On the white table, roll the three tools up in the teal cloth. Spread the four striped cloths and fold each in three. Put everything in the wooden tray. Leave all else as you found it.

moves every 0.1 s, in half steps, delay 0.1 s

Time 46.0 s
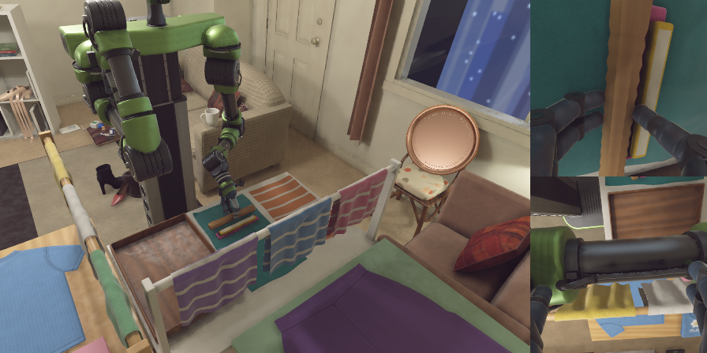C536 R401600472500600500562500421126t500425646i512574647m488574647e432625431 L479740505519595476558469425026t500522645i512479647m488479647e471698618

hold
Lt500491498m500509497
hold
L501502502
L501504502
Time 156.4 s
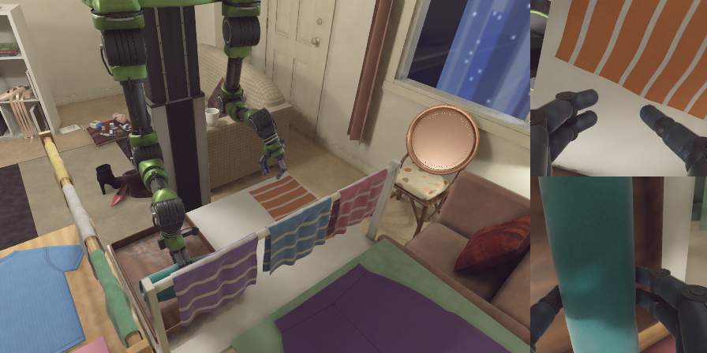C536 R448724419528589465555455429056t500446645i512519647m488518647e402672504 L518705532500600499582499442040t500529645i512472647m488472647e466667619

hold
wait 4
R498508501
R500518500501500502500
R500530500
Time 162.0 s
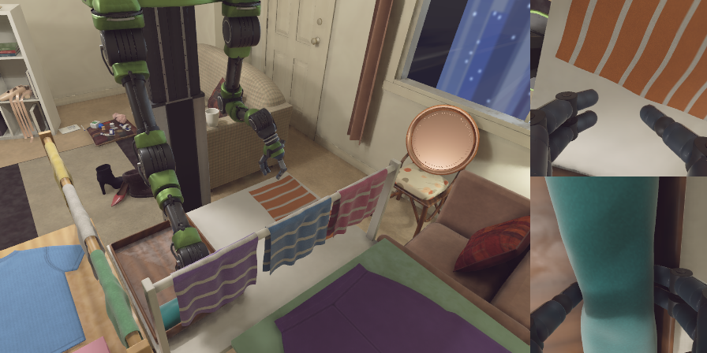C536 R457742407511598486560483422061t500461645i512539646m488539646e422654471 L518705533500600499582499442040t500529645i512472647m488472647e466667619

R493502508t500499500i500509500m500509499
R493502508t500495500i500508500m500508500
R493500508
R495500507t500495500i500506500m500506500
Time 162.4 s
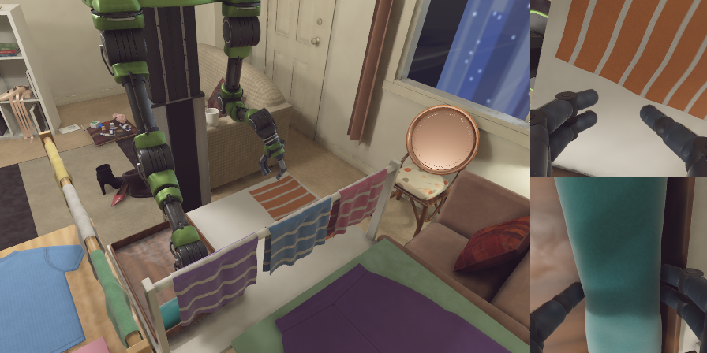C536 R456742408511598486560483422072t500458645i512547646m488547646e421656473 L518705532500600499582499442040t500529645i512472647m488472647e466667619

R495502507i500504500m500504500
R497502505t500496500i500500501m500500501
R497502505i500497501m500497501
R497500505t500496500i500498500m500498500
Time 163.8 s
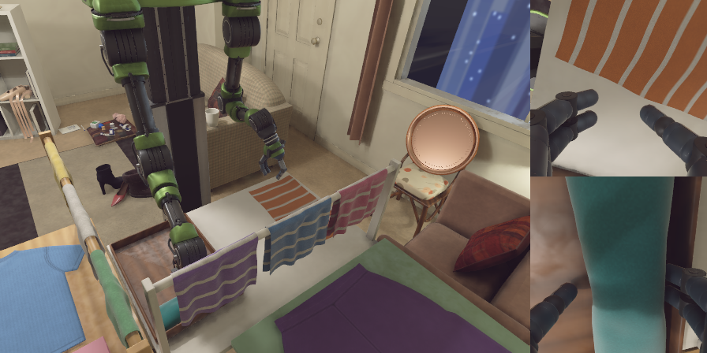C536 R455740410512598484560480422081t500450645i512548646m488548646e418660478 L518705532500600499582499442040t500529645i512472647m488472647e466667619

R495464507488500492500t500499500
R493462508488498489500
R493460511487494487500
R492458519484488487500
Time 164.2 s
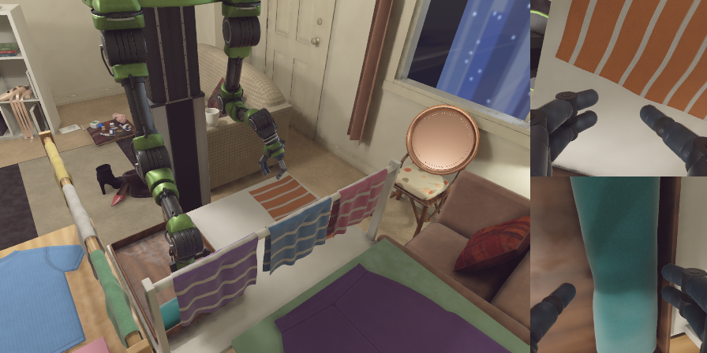C536 R454734410517596478559472424083t500449645i512549646m488549646e413664485 L518705532500600499582499442040t500529645i512472647m488472647e466667619

R495458529482480484500t500501500i500499500m500499500
R497456541481476482500
R499454550479474481500
R500458548482478484500t500501500
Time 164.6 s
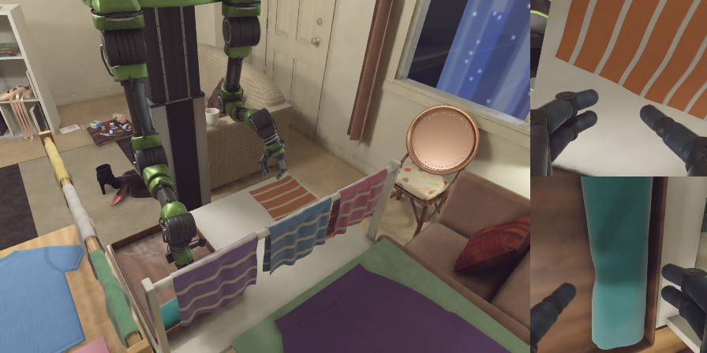C536 R454727415528592472563460434082t500450645i512549646m488549646e407669496 L518705532500600499582499442040t500529645i512472647m488472647e466667619

R500466541484482487500
R501478527
R498490514496494495500
R499498506
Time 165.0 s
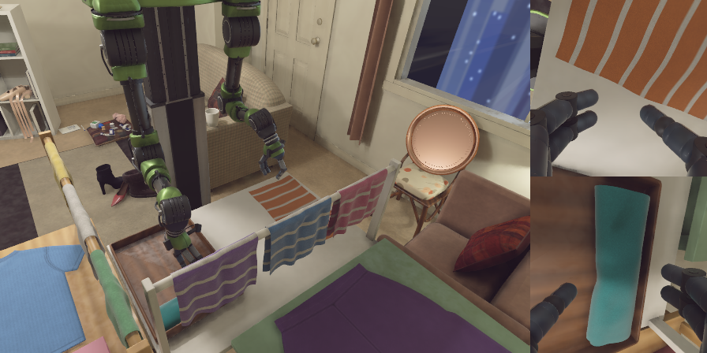C536 R454721421537587468566451443081t500451645i512548646m488548646e403672504 L518705533500600499582499442040t500529645i512472647m488472647e466667619

hold
hold
hold
hold
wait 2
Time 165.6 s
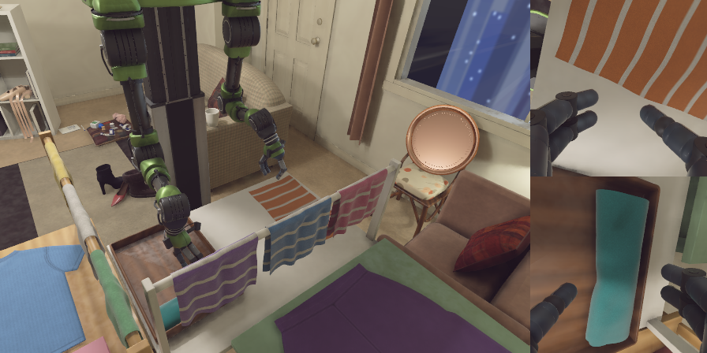C536 R454721421538587468566451444081t500451645i512548646m488548646e403672504 L518705532500600499582499442040t500529645i512472647m488472647e466667619

hold
R498500501 B499503500
B497510500
B493521500
B489533500
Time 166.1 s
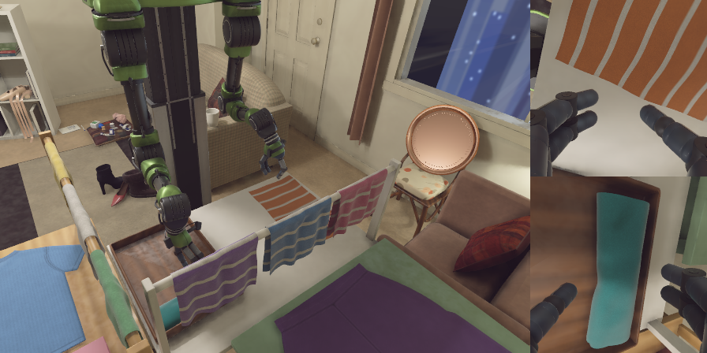C536 R456722424538587469566451444081t500451645i512548646m488548646e405672508 L520704535501600500582499442040t500529645i512472647m488472647e468667622

B485544500
B482553500
B480559499
R500502503 B479563499
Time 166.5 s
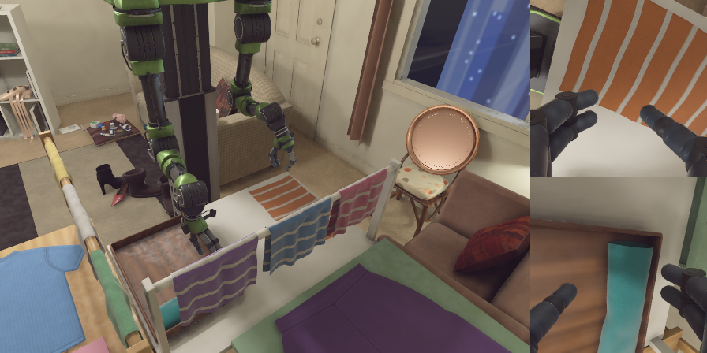C536 R467721440538587468566450444081t500451645i512548646m488548646e413672520 L531705551500600499582499442040t500529645i512472647m488472647e476667635

B478565500
B478565500
B479563500
B481559499
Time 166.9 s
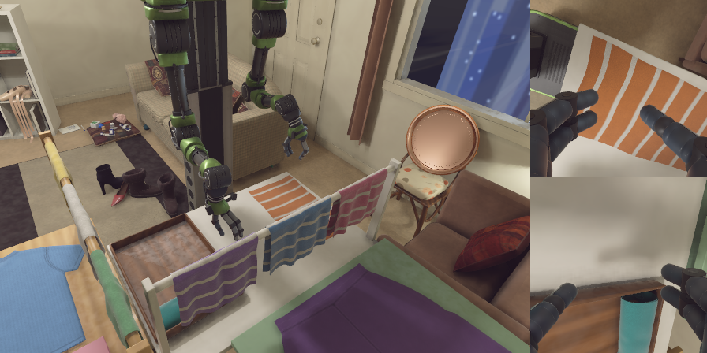C536 R485721467537587468567451444081t500451645i512548646m488548646e432672549 L550706578500600499582500442040t500529645i512472647m488472647e496667663

B482553500
B485544500
R475510479 B489531500
L483498488 B493520500
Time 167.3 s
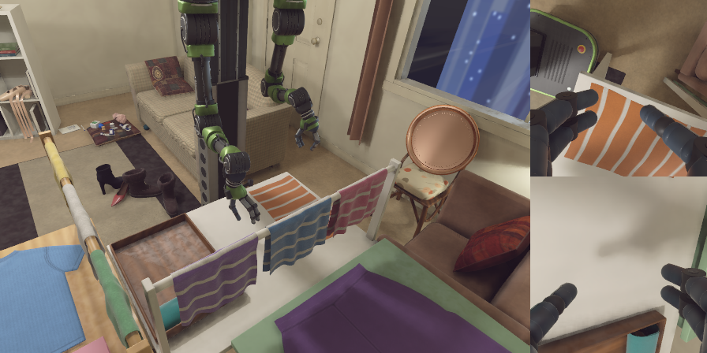C536 R494721482538587468566450444081t500451645i512548646m488548646e443672564 L559704593501600499582498442040t500529645i512472647m488472647e512668680

hold
L501506502
hold
L491502495503500500500
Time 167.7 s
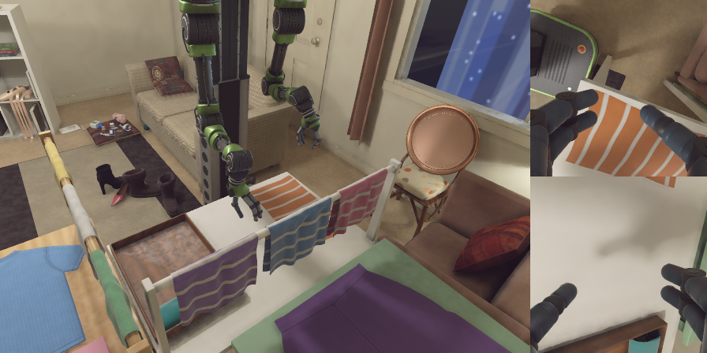C536 R497721485538587468566450444081t500451645i512548646m488548646e444672566 L561705596500600499582499442040t500529645i512472647m488472647e512668682

hold
hold
hold
hold
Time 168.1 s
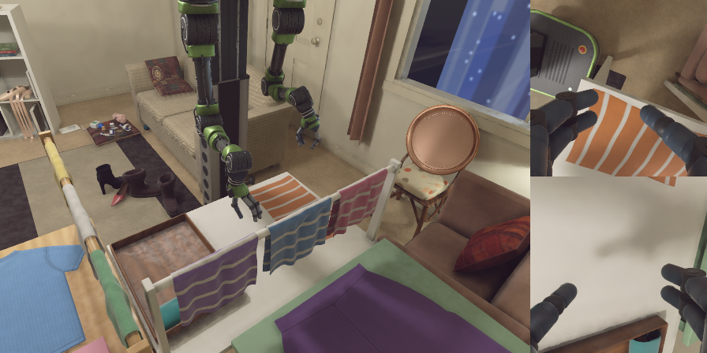C536 R496721484538587468566450444081t500451645i512548646m488548646e445672566 L561704595500600499582499442040t500529645i512472647m488472647e512668681

hold
hold
R500500500500492500500t500501500i500499500m500499500 L496500485
R506496501501484502500 L502500470500502500500i500501500m500501500
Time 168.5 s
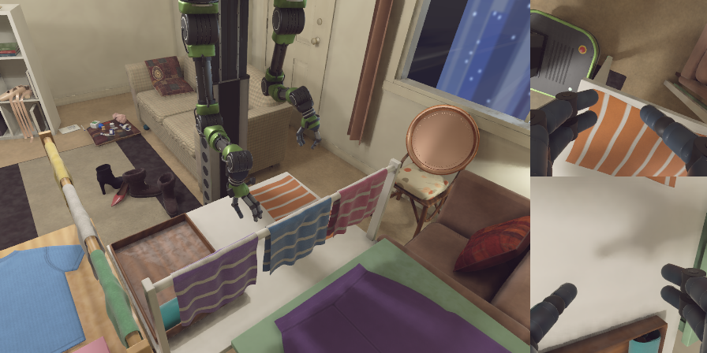C536 R496721484538587468566451444081t500451645i512548646m488548646e445672566 L561704595500600500582499442040t500529645i512472647m488472647e513668681

R516492500501470502500t500505500i500496500m500496500 L509500450500504500500t500499500i500501500
R523488500502460503500t500504500 L515500435500506500500t500501500
R527488499501454504500t500504500 L519500424500508500500t500496499i500503499m500503499
R528486500501452504500t500508500i500494500m500494500 L521498420502508499500t500498500i500501500m500501500
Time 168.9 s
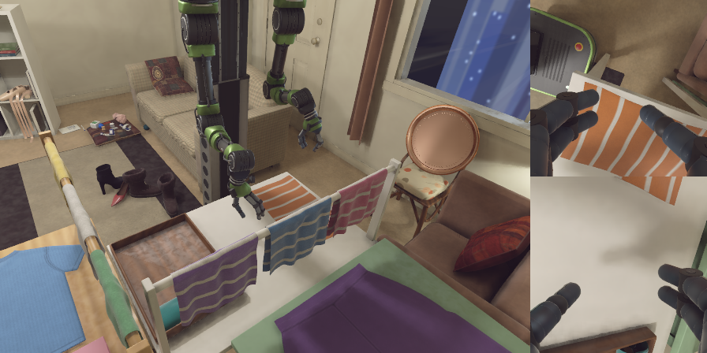C536 R500719485542588476577452457073t500455645i512545646m488545646e446671564 L564704586500600499580499440038t500529645i512474646m488473646e516671672

R528486500501452504500t500503500i500498500m500498500 L519498421502508499500t500496499i500503499m500504499
R528486500504450505500t500507500i500494500m500494500 L517498422500508500500t500500501i500499500m500499500
R530486499504450505500t500499500i500499500m500499500 L517498425500508500500m500499500
R530486499502450506500t500499500 L518498427500508500500i500499501m500499501
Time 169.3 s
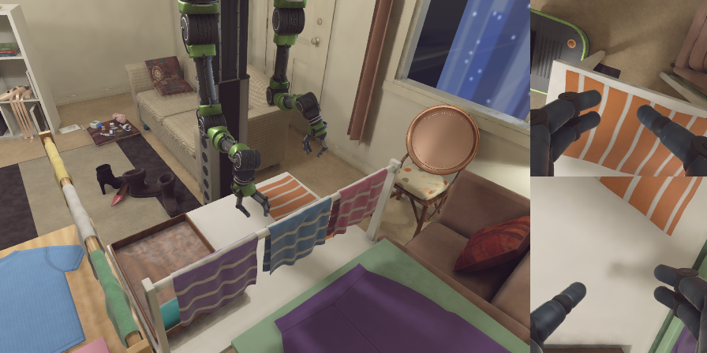C536 R505716485544589489587455479062t500461645i512540646m488540646e449669559 L567704574500600500577499437035t500527645i512474646m488475646e521673659

R530488499499452506500t500498500i500499500m500499500 L518498429500508500500
R530488499498452507500t500501500i500499500m500499500 L517498431500508500500t500499500
R531488501499452508500t500505500i500497500m500497500 L517498431500508500500i500501500m500501500
R530486499497452510500t500502500i500497500m500497500 L517498431
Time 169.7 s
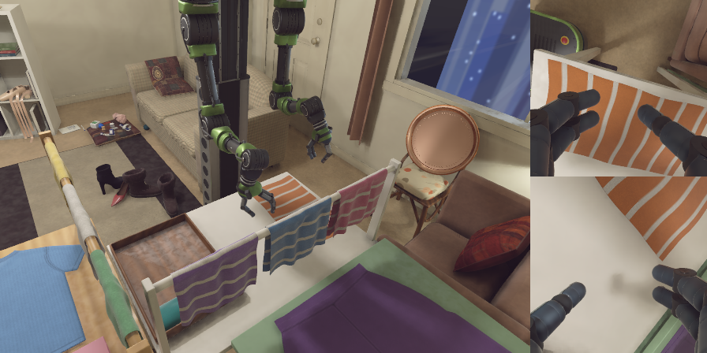C536 R510714485542591501591458504062t500461645i512539646m488539646e453668556 L571703563500600500574500433035t500527646i512474647m488474647e525674649

R530488499496452511500t500504500i500497500m500496500 L517498431500506500500t500499500i500501500
R530488499496452511500t500501500i500497500 L516498434500506500500m500501500
R530488499496452511500t500504500i500497500m500497500 L516498436500506500500t500499500i500501500
R533488500496452511500t500501500 L516498436500506500500
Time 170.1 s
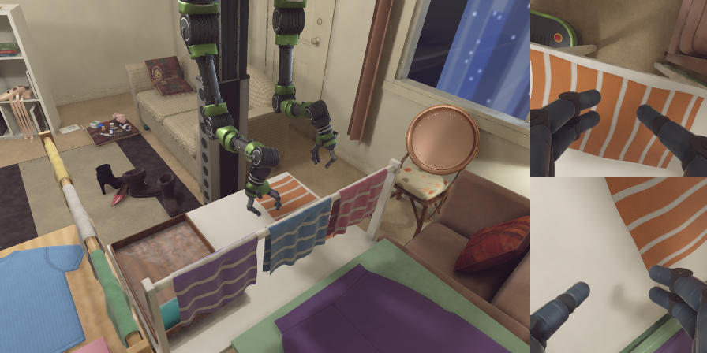C536 R515712486535593509589464529055t500464645i512536647m488536647e458666553 L574703552500600500572500431034t500526645i512475647m488475647e528673638

R533488500496452511500t500504500i500497500m500497500 L516498439500506500500t500496499i500504499m500504499
R533488500496452511500t500501500i500499500m500499500 L515498442499508498500t500499500i500501500m500501500
R533488500496452511500t500504500i500497500m500497500 L513498446t500496499i500503499m500504499
R533488500496452511500t500501500i500499500m500499500 L511498450499506498500t500501500i500500501m500499500
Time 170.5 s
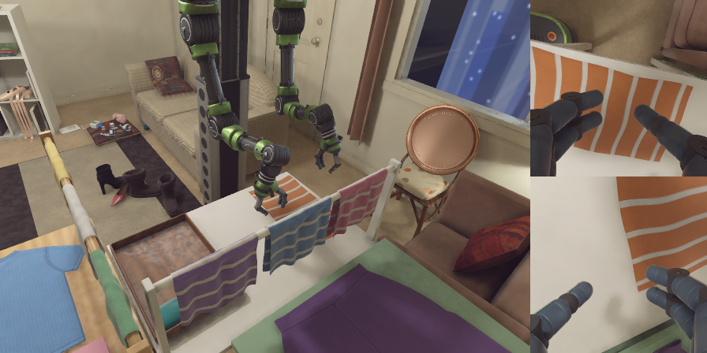C536 R521710486526595516580470552050t500467645i512534647m488534647e462663550 L577702543500600500570500428029t500523645i512477646m488477646e531671630

R534488501493452511500t500504499i500497499m500497499 L511498453499506498500i500500501m500499500
R534488501492452509500t500501500i500499500m500499500 L509498457497506500500t500501500i500500501m500499500
R535486503489452506500t500504500i500497500m500497500 L509496460496506498500t500500501
R534488504488452504500t500500501 L508496465496506498500i500500499
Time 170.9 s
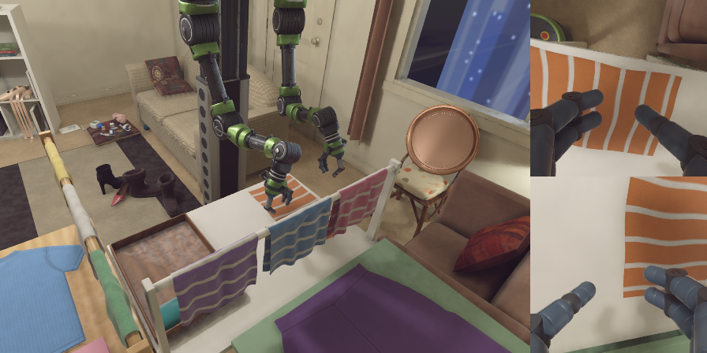C536 R526708486516597517564477573045t500470645i512532646m488532646e467662550 L580702536501600499567499426030t500524645i512477647m488477646e533669624

R535488505488452504500t500503500i500497500m500497500 L507496467498506497500
R535488505487452506500t500501500 L505496468498506497500
R537488504487452506500t500504499i500498500m500498500 L506498469498506497500m500501500
R539488505488452504500t500501500i500498500m500498500 L506496469496506498500
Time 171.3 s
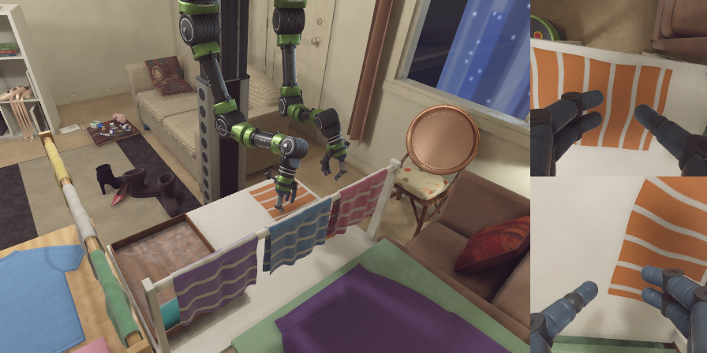C536 R532706487509599514543484589040t500472645i512529646m488529646e469661552 L581701530502600498565497424029t500524646i512477646m488477646e535668620

R538488503488452504500t500503500i500498500m500498500 L508498471496504498500
R538486503488452504500t500500501i500498500m500498500 L508496471496504498500t500499499m500499500
R537488501488452504500t500503500i500498500m500498500 L508496471496504495500i500501500m500500501
R537488501488452504500t500501500i500498500m500498500 L509496470496506495500
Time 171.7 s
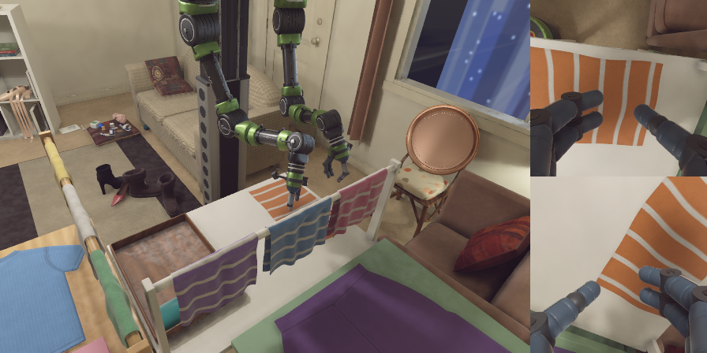C536 R539703487503600509518491598036t500474646i512527646m488527646e471661553 L583700526503600496563494422028t500523645i512477646m488477646e536667617

R536490500488452502500t500504499i500498500m500498500 L509498470m500501500
R537490499490452500500t500500499 L512496467
R536490497490452497500t500499500 L512496467t500500501
R537490496490452497500t500499500i500501500m500501500 L514496466
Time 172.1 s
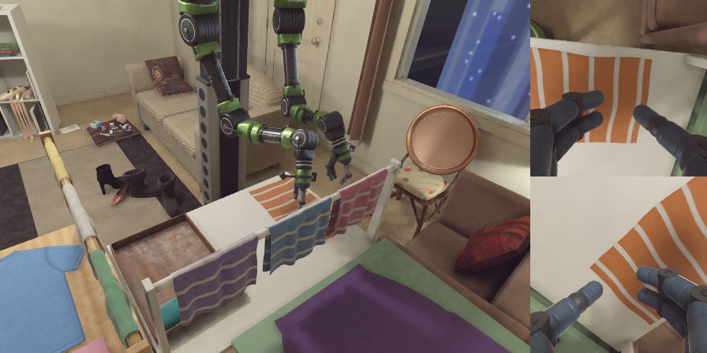C536 R545702487500600503492497600033t500475645i512525646m488525646e473661554 L585700521505600495561493421027t500523645i512478646m488478647e537665613

R536490494489452496500t500504500i500498500m500498500 L514496466
R538490493489452496500t500501500 L517498466
R537490491491452495500t500502500 L517496466
R535492490492452496500t500500501i500498500m500498500 L518496468
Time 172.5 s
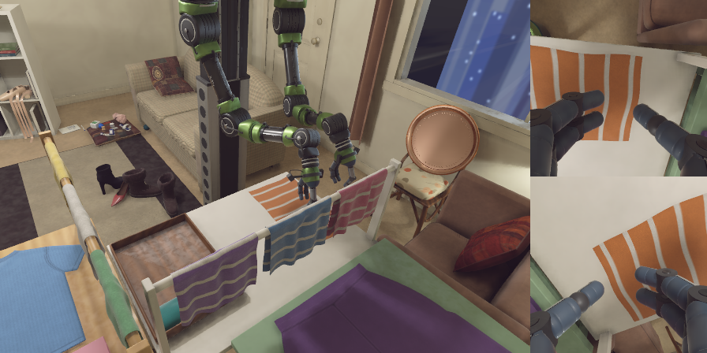C536 R552700486501600498466503594029t500477645i512523646m488523646e473660554 L588699515505600495561493421027t500523646i512478646m488478647e540662608

R531494491492458496500t500503500 L515496470
R524496491493468498500t500499500 L513498477
R513498494496480498500t500499500 L506498485
R506498498
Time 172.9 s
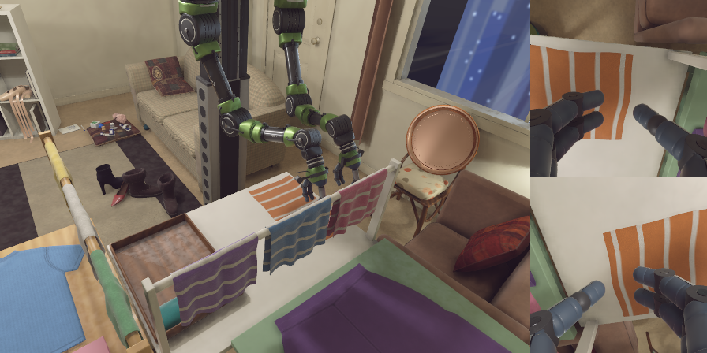C536 R557699485503600494448506585028t500477645i512522646m488522646e474660553 L591698511505600495561493421027t500523646i512478646m488478647e542659605

hold
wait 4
R494502499
R493502498 L496502498
hold
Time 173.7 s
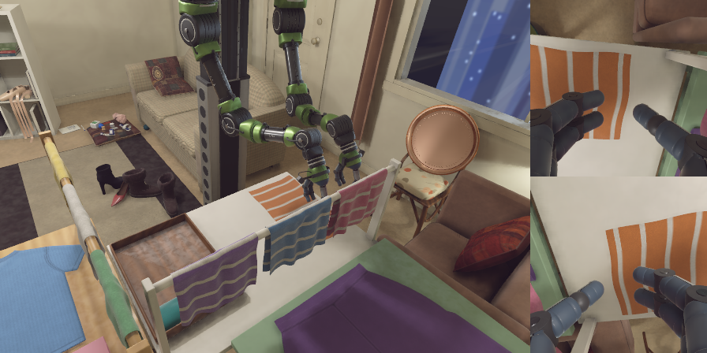C536 R557699485504600494446507584028t500477645i512522646m488522646e474660553 L591698511505600494561493421027t500523646i512478646m488478646e542659604

hold
R494502499
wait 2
R496504501 L497504500
R496514501e520504502 L497514500e513514510
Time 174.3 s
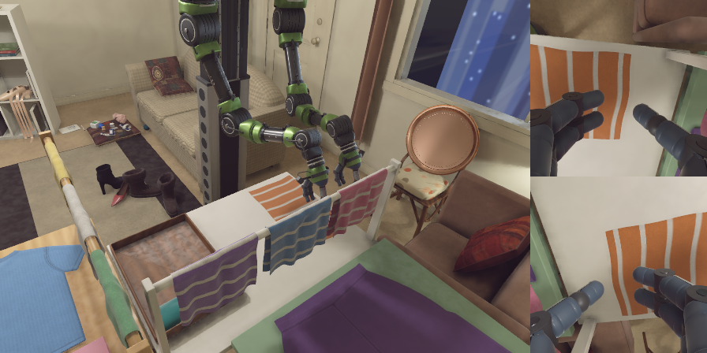C536 R557699484504600494446507584028t500477645i512522646m488522646e474660553 L591698511505600494561493421027t500523646i512478646m488478646e542659604

R497528500e520518502 L497528500e513530510
R497544500e520534502 L497544500e513546510
R497558500e520544502 L496558498e514556512
R497568500e518548504 L496568498e513560513
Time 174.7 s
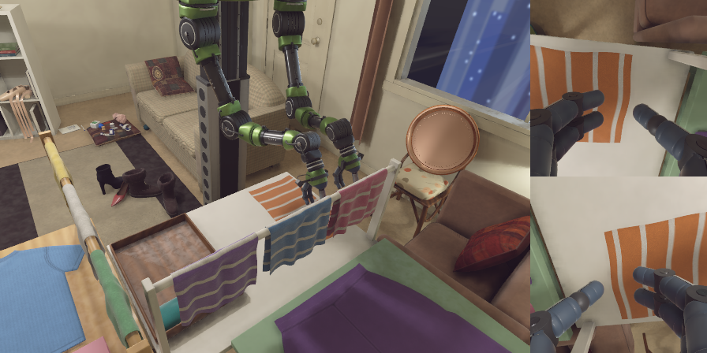C536 R557704484504600494446507584028t500477645i512522646m488522646e474665553 L591704511505600494561493421027t500523646i512478646m488478647e542665604

R497568500e518548504 L497568500e513560513
R497564500e520548502 L497562500e513560513
R497558500e520548502 L497558500e513560510
R497556500e520548502 L497556500e513560510
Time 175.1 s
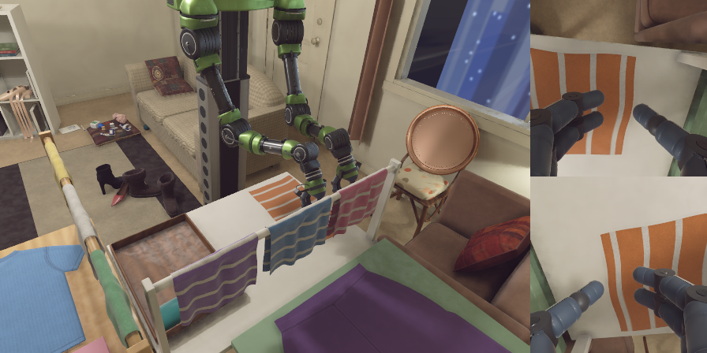C536 R557715484504600494446507584028t500477645i512522646m488522646e474674553 L591714511505600494561493421027t500523646i512478646m488478647e542674605

R497556500e520548502 L497556500e513560510
R497556500e520548502 L497556500e513560510
R497558500e520548502 L497558500e513560510
R497558500e520548502 L497558500e513560510
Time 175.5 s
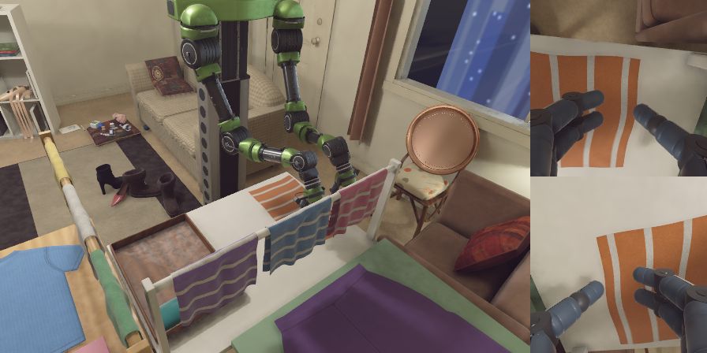C536 R557724484504600494446507584028t500477645i512522646m488522646e474683553 L591723511505600494561493421027t500523646i512478646m488478647e542683605

R497558500e520548502 L497558500e513560510
R497558500e518548504 L497558500e513560510
R496552501e517548502 L497554500e512558508
R496542501e518546501 L497544500e513556507
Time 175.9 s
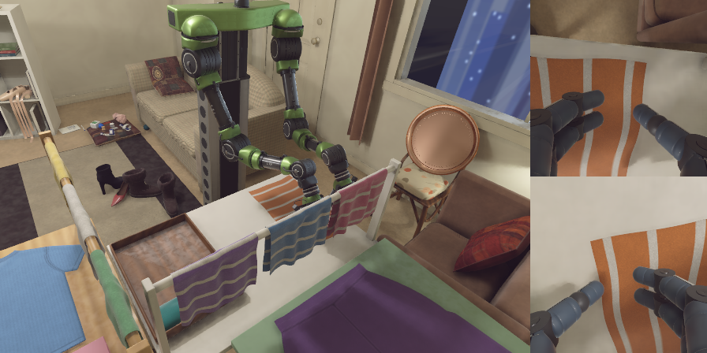C536 R557733484504600494446507584028t500477645i512522646m488522646e474692553 L591733511505600494561493421027t500523646i512478646m488478646e542692605

R496528501e518530501 Le513540507
R497514500
L497504500
hold
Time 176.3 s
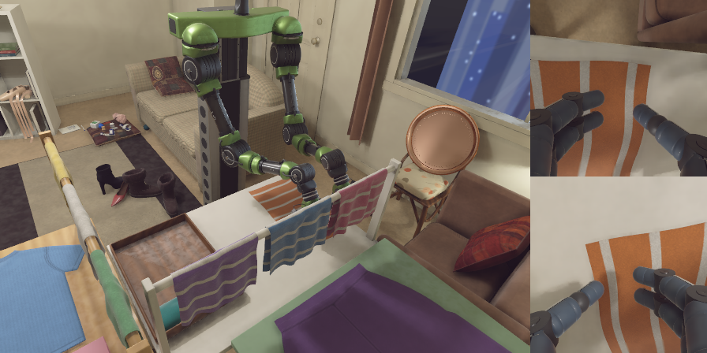C536 R557736485504600494446507584028t500477645i512522646m488522646e474697553 L591735511505600494561493421027t500523646i512478646m488478646e542697604

hold
R501510494503500500500 L502510493501500502500
R506516488 L507516487502500503500
R509524480505500503500 L515526478507500505500
R514530476507500505500 L519534472508500507500
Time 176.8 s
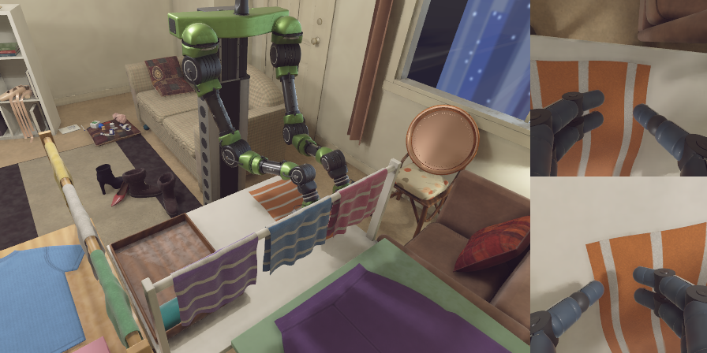C536 R557737484503600495446506584028t500477645i512522646m488522646e476696552 L592737510504600495561494421027t500523646i512478646m488478647e543695602

R516534475509498505500 L519536472511500507500
R514532479509498505500 L515534478509500508500
R507528487508500504500 L509530485508500507500
R501524492505500503500 L504526492
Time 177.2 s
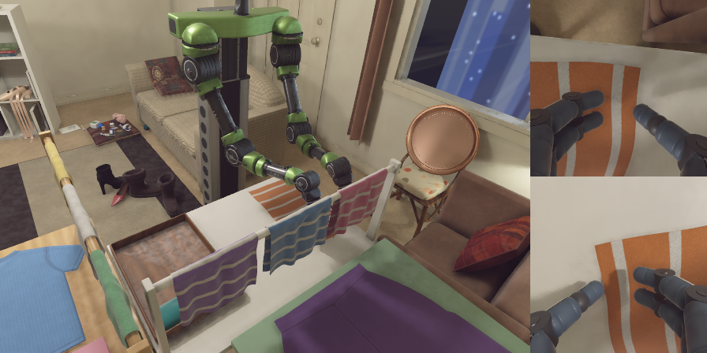C536 R560742480500600500446500584028t500477645i512522646m488522646e480691547 L595742506499600501561501421027t500523646i512478646m488478647e547690596

R498522497 L500522497
R497520500 L497520500
R497516500 L497516500
R497512500 L497512500
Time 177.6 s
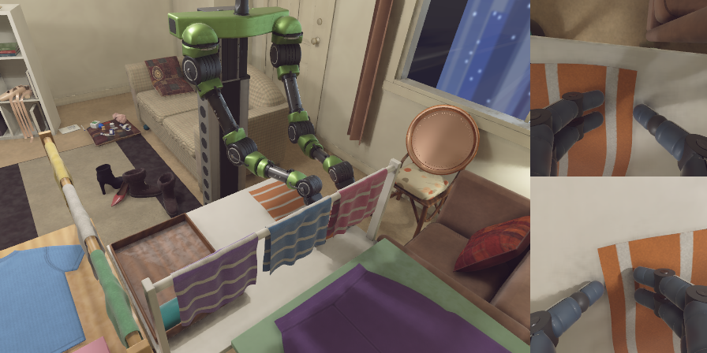C536 R560746479499600502446498584028t500477645i512522646m488522646e481690546 L595746505498600502561503421027t500523646i512478646m488478647e547689595

hold
Lt500501500
hold
hold
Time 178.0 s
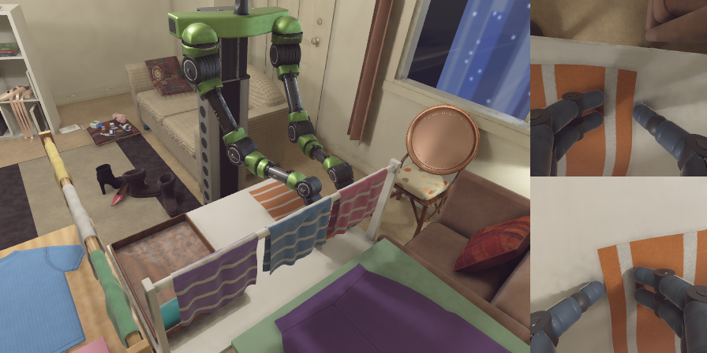C536 R561746479499600502446498584027t500478645i512522646m488522646e481690546 L595746505499600501561502421027t500522645i512478646m488478647e547689595

Rt500504500i500496500m500496500 Lt500495500i500504500m500505500
hold
Ri500496500m500496500 Li500504500m500505500
Rt500504500i500496500m500496500 Lt500495500i500504500m500505500
Rt500504500i500496500m500496500 L496506501t500495500i500504500m500505500
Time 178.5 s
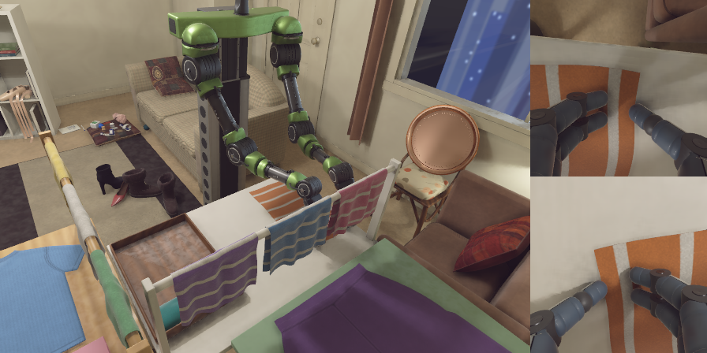C536 R561746479499600501446498584020t500481645i512518646m488517646e481690546 L595746505499600501561502421018t500518645i512482646m488484647e547689595

Rt500504500i500496500m500496500 Lt500495500i500504500m500505500
Rt500504500i500496500m500496500 Lt500495500i500504500m500505500
Rt500504500i500496500m500496500 Lt500495500i500504500m500505500
Rt500504500i500496500m500496500 Lt500495500i500504500m500505500
